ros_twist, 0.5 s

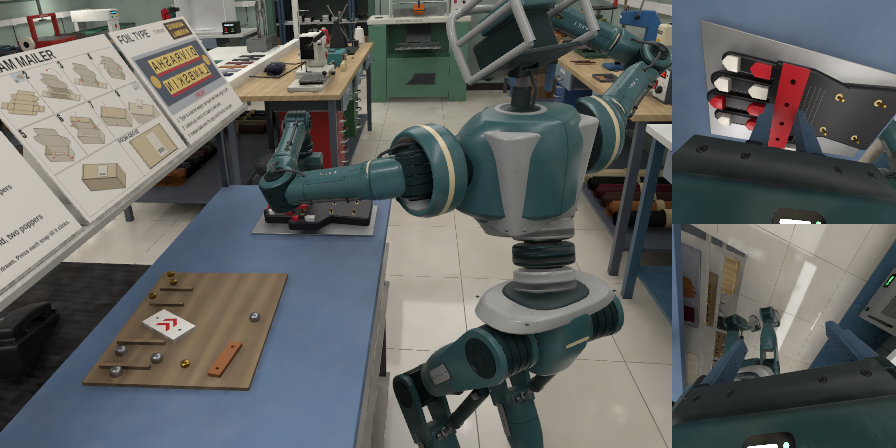R 312 -310 321, 0 0 -100, 0 -100 0, 110. L 529 279 71, 0 -1 -100, -56 -83 1, 29. Base. Camera -787 800 646, 82 -38 -43, -44 -90 -5

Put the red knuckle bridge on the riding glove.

right_twist: {linear: {x: 0.000, y: 0.000, z: 0.000}, angular: {x: 0.00, y: 0.00, z: 0.00}}
right_gripper: {position: 0.110}
left_twist: {linear: {x: -0.002, y: 0.001, z: -0.014}, angular: {x: 0.03, y: 0.00, z: 0.00}}
left_gripper: {position: 0.018}
cmd_vel: {linear: {x: 0.000, y: 0.000}, angular: {z: 0.000}}
